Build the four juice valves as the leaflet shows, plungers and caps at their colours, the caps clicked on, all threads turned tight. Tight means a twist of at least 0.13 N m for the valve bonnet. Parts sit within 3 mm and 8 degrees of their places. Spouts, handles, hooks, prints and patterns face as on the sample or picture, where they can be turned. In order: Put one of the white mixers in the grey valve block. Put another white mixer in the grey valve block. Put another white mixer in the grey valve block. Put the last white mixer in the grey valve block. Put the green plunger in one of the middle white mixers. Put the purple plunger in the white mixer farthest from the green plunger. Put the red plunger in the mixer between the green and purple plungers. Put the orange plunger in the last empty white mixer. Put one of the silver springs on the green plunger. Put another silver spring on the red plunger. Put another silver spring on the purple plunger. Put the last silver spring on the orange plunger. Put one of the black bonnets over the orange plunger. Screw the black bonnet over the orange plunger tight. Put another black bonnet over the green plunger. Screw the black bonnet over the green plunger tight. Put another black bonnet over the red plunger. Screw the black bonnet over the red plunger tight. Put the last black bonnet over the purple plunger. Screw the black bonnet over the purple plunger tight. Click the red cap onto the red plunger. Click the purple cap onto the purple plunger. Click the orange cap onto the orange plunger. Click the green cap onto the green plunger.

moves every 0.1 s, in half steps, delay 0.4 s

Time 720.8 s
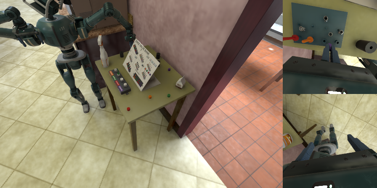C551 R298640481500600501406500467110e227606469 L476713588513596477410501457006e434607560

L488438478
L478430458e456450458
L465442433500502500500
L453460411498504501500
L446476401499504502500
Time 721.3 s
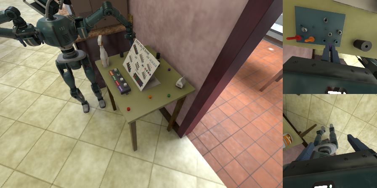C551 R299640481500600501406500467110e227606469 L475704586513596477410501456006e430602556

L445484397501504502500
L450490391500506500500
L456492390
L466494389498504501500e437492442
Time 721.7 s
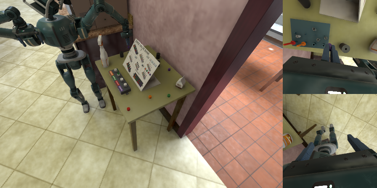C551 R298640481500600501406500467110e227606470 L465694568512596476409501458006e417592542

L476494386499504502500e441500443
L485492382501504502500e443508443
L493492382500506500500e448514446
L501492382
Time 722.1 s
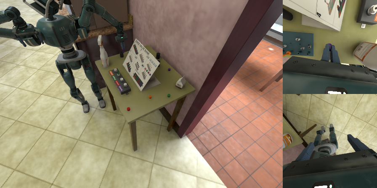C551 R298640481500600501406500467110e227606470 L455692543512596476408502461006e402589528

L508492382498504499500
L513492380498504501500
L516492382498504501500
L521494385498504501500e492534469
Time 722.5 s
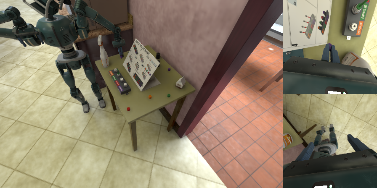C551 R298640481500600501406500467110e227606470 L453690517510597476407501464006e390592515

L525494386498504499500e503536472
L525494386499504498500e509542473
L526494387500504500500
L525496392498504501500
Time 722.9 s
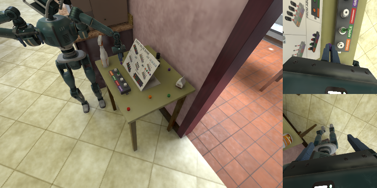C551 R298640481500600501406500467110e227606470 L456689494510597476406501467006e386598507

L525496394498504499500
L524500398
L525504406498502499500
L518508429
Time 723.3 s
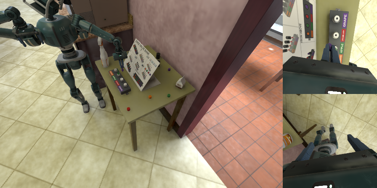C551 R298640481500600501406500467110e227606470 L461688469509597476405501470006e387608501

L513510455500502500500
L509506479
L505502495
hold
